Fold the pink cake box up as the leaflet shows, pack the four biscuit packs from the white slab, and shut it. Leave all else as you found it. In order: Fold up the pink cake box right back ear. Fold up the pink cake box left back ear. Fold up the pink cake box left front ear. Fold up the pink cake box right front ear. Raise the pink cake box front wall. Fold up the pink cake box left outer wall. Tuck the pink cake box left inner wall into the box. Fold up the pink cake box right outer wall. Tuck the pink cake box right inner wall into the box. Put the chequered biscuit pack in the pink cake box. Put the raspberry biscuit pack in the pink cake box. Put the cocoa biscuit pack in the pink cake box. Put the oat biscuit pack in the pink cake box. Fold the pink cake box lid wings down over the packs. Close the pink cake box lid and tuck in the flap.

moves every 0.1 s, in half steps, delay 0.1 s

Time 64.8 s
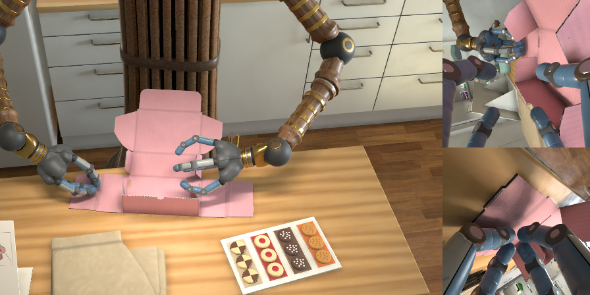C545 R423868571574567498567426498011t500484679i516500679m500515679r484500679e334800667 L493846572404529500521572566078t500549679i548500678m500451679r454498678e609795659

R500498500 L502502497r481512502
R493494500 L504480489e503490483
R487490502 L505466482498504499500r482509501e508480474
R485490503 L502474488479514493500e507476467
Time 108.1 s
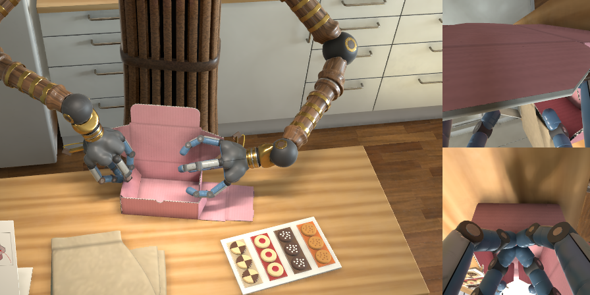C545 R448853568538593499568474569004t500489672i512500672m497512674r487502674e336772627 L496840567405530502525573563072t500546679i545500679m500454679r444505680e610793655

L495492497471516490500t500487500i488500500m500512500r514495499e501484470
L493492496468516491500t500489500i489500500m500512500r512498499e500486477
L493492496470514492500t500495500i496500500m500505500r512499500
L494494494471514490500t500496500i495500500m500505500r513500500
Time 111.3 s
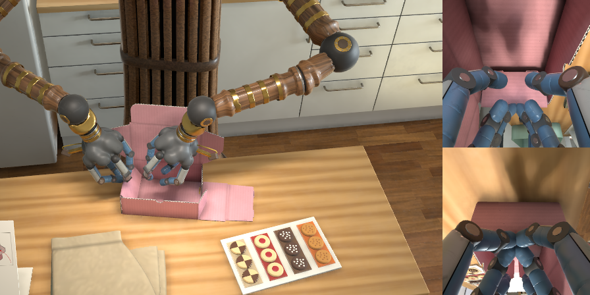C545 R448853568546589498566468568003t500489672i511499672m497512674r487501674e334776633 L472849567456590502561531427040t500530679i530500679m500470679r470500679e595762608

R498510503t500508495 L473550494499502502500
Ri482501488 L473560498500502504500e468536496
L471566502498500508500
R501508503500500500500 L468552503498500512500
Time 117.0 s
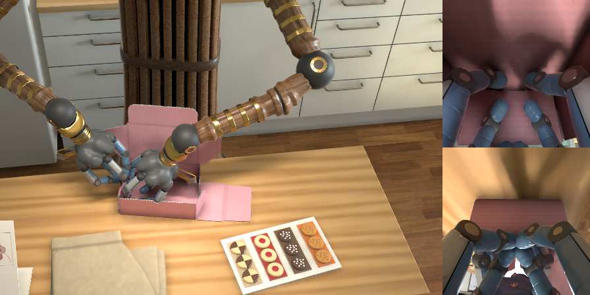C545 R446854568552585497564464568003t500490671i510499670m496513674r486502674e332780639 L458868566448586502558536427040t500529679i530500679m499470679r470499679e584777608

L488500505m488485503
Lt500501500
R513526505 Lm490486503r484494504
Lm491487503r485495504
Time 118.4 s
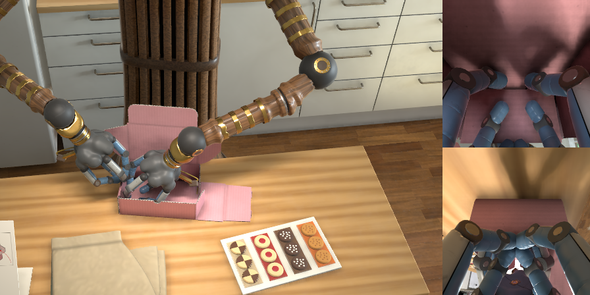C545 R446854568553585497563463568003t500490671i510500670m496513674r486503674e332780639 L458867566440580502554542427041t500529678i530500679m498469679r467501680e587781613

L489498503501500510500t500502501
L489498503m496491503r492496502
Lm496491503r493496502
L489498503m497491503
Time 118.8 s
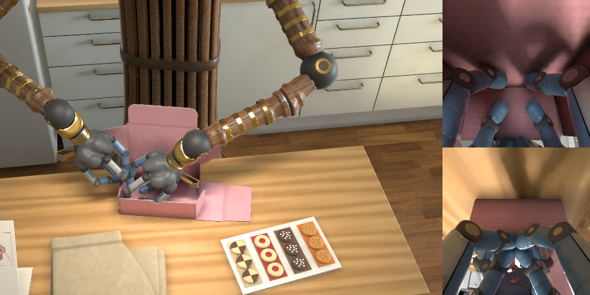C545 R446854568553585497563463568003t500490671i510500670m496513674r486503674e332780639 L458867566437578502552544427041t500529679i530500679m499469679r467501680e588782615

Lr494495502
Lm497492503r495495502
Lt500502502
L495498504r496495502
L502498504
L505498503
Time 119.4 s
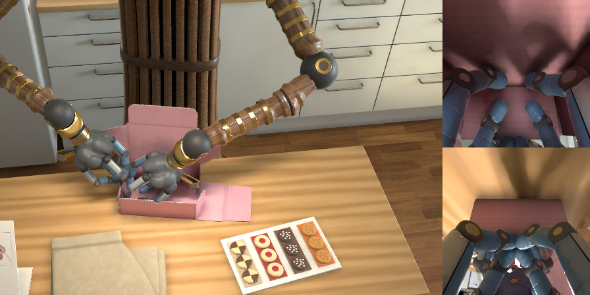C545 R446854568553584497563463568003t500490671i510500670m496513674r486503674e332780639 L458867566437578502552544427041t500529680i530500679m499468680r467500680e588782615

L508500502m498494502r498495501
R509528505i484500491 Lt500503500r499497500
Lm500497501r500498499
Lm501499500r501500499
Lm501500500r503502499
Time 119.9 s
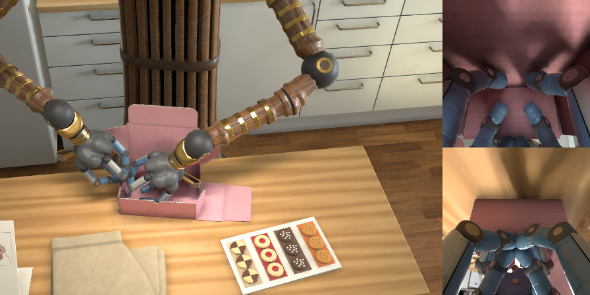C545 R446854568554584496563463568003t500490671i510500670m496513674r486503674e332780639 L459867566437578502552545427046t500531679i530500679m498465681r467496680e589782616

Lm502501500r504504499
Lt500501500m502502499
L502498501m501503498
L502494501m501504498
L503488499t500499500
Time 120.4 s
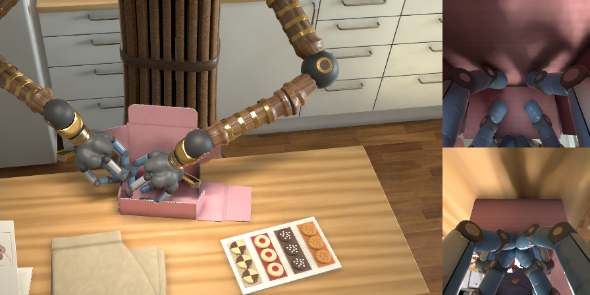C545 R446854568554584497563463568003t500490671i510500670m496513674r486503674e332780639 L459867566437578502552545427044t500531679i530500679m500468679r470500679e589782616

L505486499
L507486500e506486494
L508490502t500499500e505488496
L508494502
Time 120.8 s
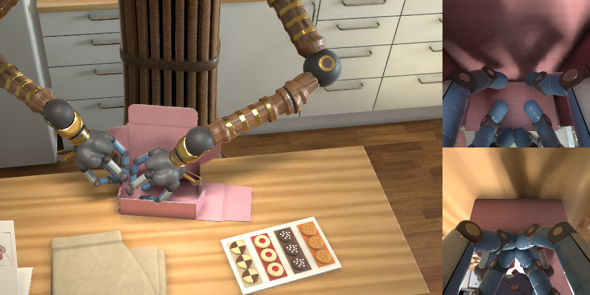C545 R446854568554584497563463568003t500490671i510500670m496513674r486503674e332780639 L460864566437578502552544427041t500530679i530500679m500470679r470500679e590780615

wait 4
L503500499
hold
L503500499
hold
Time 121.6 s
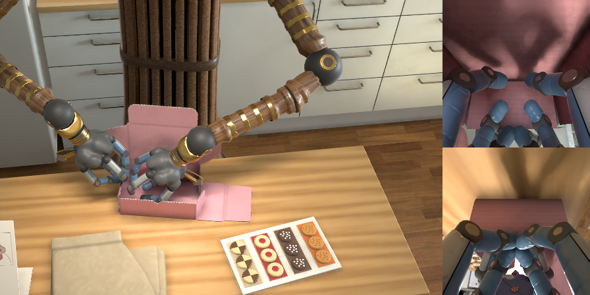C545 R446854568554584497563463568003t500490671i510500670m496513674r486503674e332780639 L460864566437578502552545427040t500530679i530500679m500470679r470500679e591780615

hold
R505524503 L500504500
R502518501t500505498i486500493m504481487r520497487 L499510502
R499514502t500503499i490500495m504484490r517497490 L497512501
R496510502501500505500t500501500i491500496m504486491r515497491 L497512501
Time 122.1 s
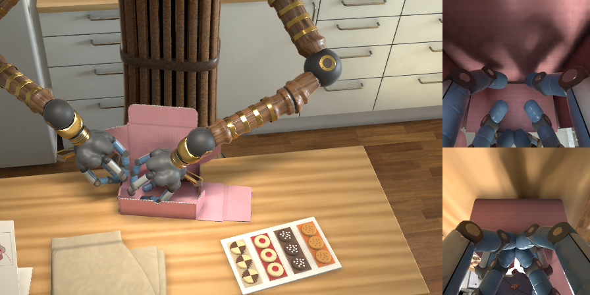C545 R446854568553584497563463568004t500490671i510500671m496513674r486503675e332780639 L460865566437578502552545427040t500530679i530500679m500470679r470500679e590781616

R495508501500500507500t500498502i496500500m504492495r509497495 L496508502
R495508501t500491505i507500505m504503501r498497501
R495508501500500504500t500487506i514500507m504511504r490497504
R496510502i516500507m504511504r489497504
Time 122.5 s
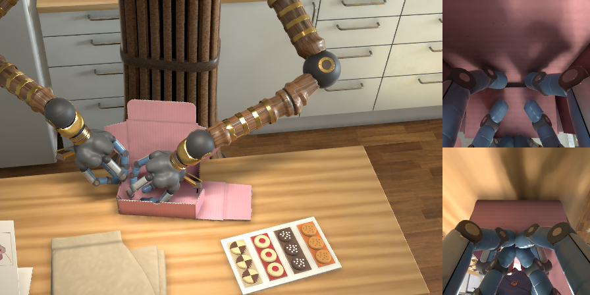C545 R445853567551586497564465568015t500482676i511500672m497516675r484503675e332778638 L460867566437578502552545427040t500530679i530500679m500470679r470500679e590781616

Ri518500508m504511504r489496504
Rt500498501i506500503m505509504r492496503
R501510503i501500501m505506503r495496503
R501512503i498500500m501500501r500500501 L501500503
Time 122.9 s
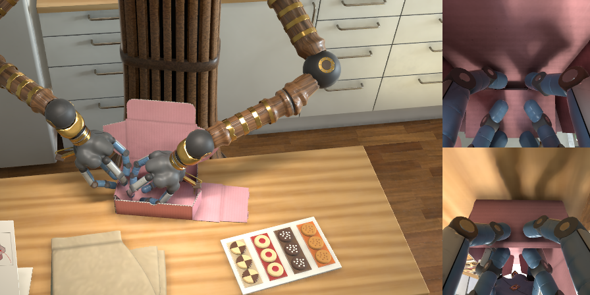C545 R444855567550587497564465568033t500476679i526500679m501528680r473499680e332779638 L460867566437578503552545427040t500530679i530500679m500470679r471500679e590781616

R502512504m499497499r502501499
R503508502
R502504501 Lm499500501
Ri499501499r501500500
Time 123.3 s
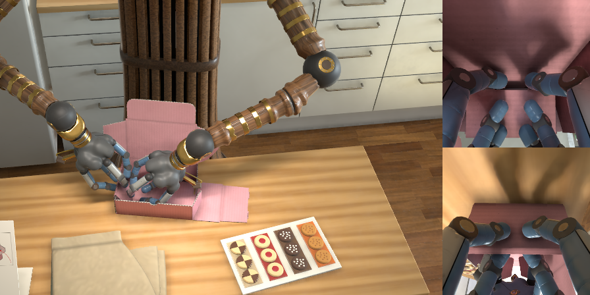C545 R445857568550587497564465568031t500475679i526500679m500526679r475500679e333780638 L460867566437578502552545427040t500530679i530500679m500470679r471500679e590781616

hold
Rm500498499
Ri498501499
hold
Rm500498499
hold
R501500503
R501500505m500498499 L499500502
Ri498501499 Lm500500499
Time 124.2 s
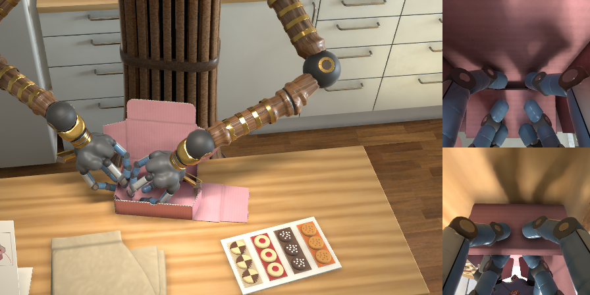C545 R445857568550587497564465568030t500475679i525499679m499525679r475500679e333780638 L460867566437578503552545427040t500530679i530500679m500470679r471500679e590781616

Rr501499499
hold
Lm500499500
Ri498502499 L512478502501500491500t500505500i505500500m500495501r494500500
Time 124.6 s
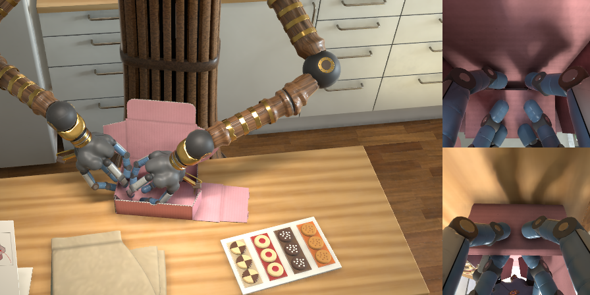C545 R445857568550587497564465568030t500475679i525499679m499525679r475500679e332780638 L460867566437578503552545427039t500530679i530500679m500471678r471500679e590781616

Ri498502500m501498500 L537444500500502477500r493500500
Ri498503500m502498500 L548416497498504471500r495500500
L545406498498502476500m500498500e518406457
Rr502500499e502496492 L545410498501498489500t500504500i505500500m500495500r496500500
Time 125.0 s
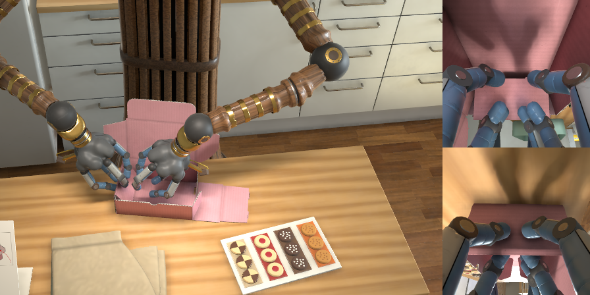C545 R445857568550587497564465568030t500475679i525499679m499525679r475500679e332780638 L469851565451587502558534426049t500535679i534500679m500466679r465500679e594765608

L551420495509490505500t500510500i510500500m500490500r491500500
L555438492517482519500t500514500i514500500m500486500r487500500
Rm503497498 L552464490522476526500t500510500
Ri498503499r502499499 L543484490527474529500
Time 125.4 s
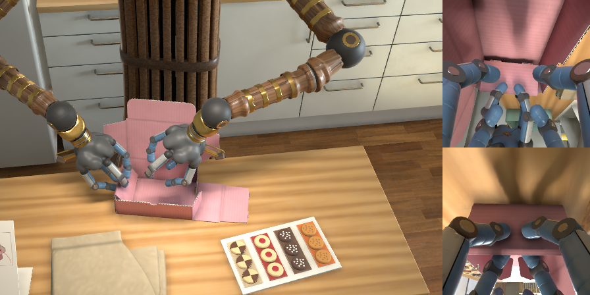C545 R445857568550587497564465568030t500475679i525499679m499525679r475501679e332779638 L479838563442581504563547438074t500547679i547500679m500454679r454500679e606763618

L535496490527474529500
Rr502498500 L531500490528474528500
Rm503497499 L527502493530474524500
Ri498503499 L523502497534474522500e501542538
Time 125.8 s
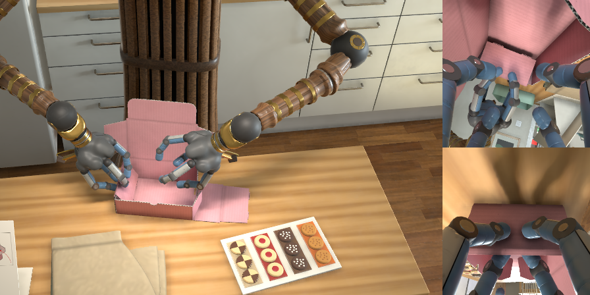C545 R445857568550587497564465568030t500475679i525500679m499525679r475500679e332779638 L486837561426567507561571464078t500548679i549500679m500451679r451500679e610775631

L519502499535474520500e498536531
L518504501536476518500e495534529
Rm503497498r502498499 L513504505537478516500e492532526
L512504507538478515500e493528521
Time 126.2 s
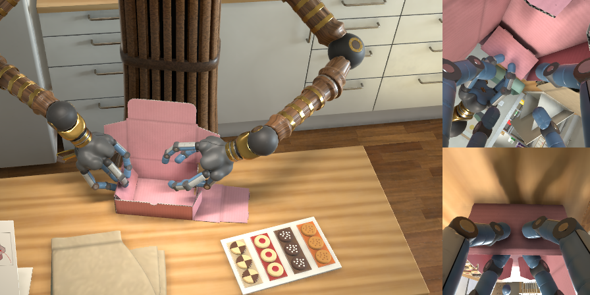C545 R445857568550587497564465568030t500475679i525500679m500525679r475500679e332779638 L489838561416553508553584497078t500548679i549500679m500451679r451500679e610782638

Ri497504499m503496498 L508504509538480515500e492526518
L508504509539480513500e492524518
L505504512540480514500e493522517
L506504513540482514500
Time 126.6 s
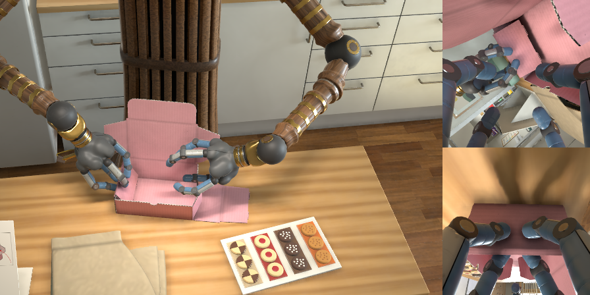C545 R445857568550587497564465568031t500475679i525500679m500525679r475500679e332779638 L491838563409542509542585531078t500548679i549500679m500451679r451500679e609787644

L506504513539482513500
L505504512539482513500
L505504512541482512500e494518522
Ri497504498m504496499 L504510514532486509500e494514515
